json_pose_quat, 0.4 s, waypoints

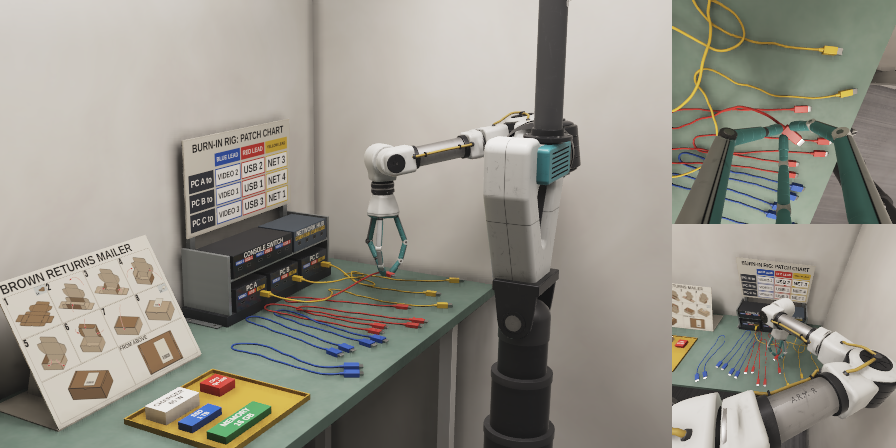R 489 -342 103, -6 3 -100, -96 29 6, 10, tips 0 -8 199, 14 8 200, -9 4 200. Base. Camera -510 1583 781, 50 -83 -25, -86 -51 0
{"arm": {"position": [0.489, -0.342, 0.103], "rotation": [0.014, 0.596, -0.802, -0.030], "gripper": 0.010, "thumb": [0.000, -0.008, 0.199], "index": [0.014, 0.008, 0.200], "middle": [-0.009, 0.004, 0.200]}, "base": [0.000, 0.000, 0.000]}

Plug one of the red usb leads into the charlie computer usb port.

{"arm": {"position": [0.532, -0.368, 0.117], "rotation": [0.005, 0.289, -0.956, -0.042], "gripper": 0.006, "thumb": [0.000, -0.006, 0.199], "index": [-0.010, -0.001, 0.192], "middle": [0.012, 0.003, 0.193]}}
